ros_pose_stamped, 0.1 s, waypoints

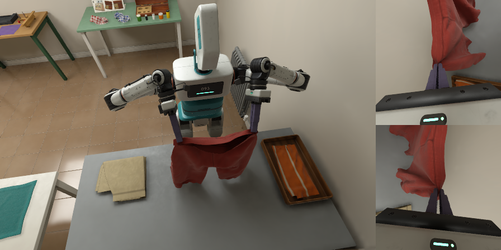R 487 -175 486, 66 14 -73, 75 -5 66, 8. L 487 144 486, 66 -14 -74, -75 -3 -66, 3. Base. Camera 886 -160 1143, -58 4 -82, 12 99 -4
right_pose: {position: {x: 0.4874, y: -0.1747, z: 0.4855}, orientation: {x: 0.658, y: 0.659, z: 0.306, w: 0.199}}
right_gripper: {position: 0.0079}
left_pose: {position: {x: 0.4875, y: 0.1439, z: 0.4857}, orientation: {x: -0.651, y: 0.667, z: -0.302, w: 0.200}}
left_gripper: {position: 0.0028}
base: {forward: 0.0000, left: 0.0000, turn_left: 0.000}

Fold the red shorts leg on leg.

right_pose: {position: {x: 0.4671, y: -0.1771, z: 0.5674}, orientation: {x: 0.636, y: 0.641, z: 0.358, w: 0.237}}
right_gripper: {position: 0.0046}
left_pose: {position: {x: 0.4679, y: 0.1464, z: 0.5673}, orientation: {x: -0.639, y: 0.638, z: -0.355, w: 0.241}}
left_gripper: {position: 0.0002}
base: {forward: 0.0003, left: 0.0000, turn_left: 0.000}
